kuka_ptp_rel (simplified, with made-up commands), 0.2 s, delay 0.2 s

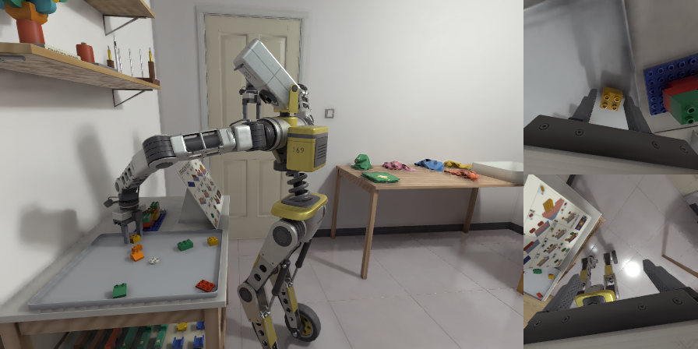R joints 148 46 -112 104 -47 103 -125, 345 -205 466, 0 0 -100, 0 -100 0, 110. L joints 79 65 -111 75 -86 59 21, 435 460 24, 0 -1 -100, 19 -98 0, 48. Torso joints 421. Base. Camera -447 936 503, 52 -82 -25, -84 -54 1

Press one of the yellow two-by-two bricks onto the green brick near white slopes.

L: PTP_REL {A1 0.20, A2 0.20, A3 -0.15, A4 0.62, A5 -0.74, A6 -0.16, A7 0.75}
L: GRIP(8.3)
